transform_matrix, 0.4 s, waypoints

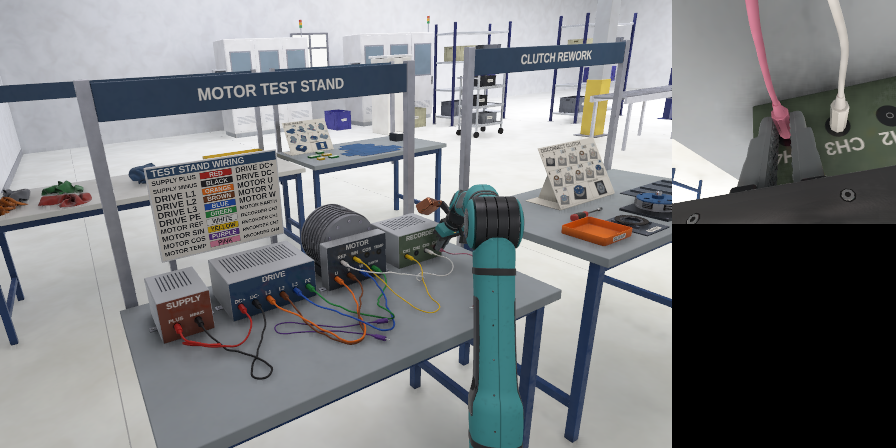R 761 -475 56, 50 0 -87, -1 100 0, 12. Base. Camera -438 643 735, 82 -46 -33, -51 -86 -5
matrix: -0.867 -0.006 0.498 0.761 -0.006 1.000 0.002 -0.475 -0.498 -0.001 -0.867 0.056; gripper: 0.012
base: 0.000 0.000 0.000

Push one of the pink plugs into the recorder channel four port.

matrix: -0.865 -0.006 0.502 0.775 -0.005 1.000 0.002 -0.474 -0.502 -0.001 -0.865 0.055; gripper: 0.008
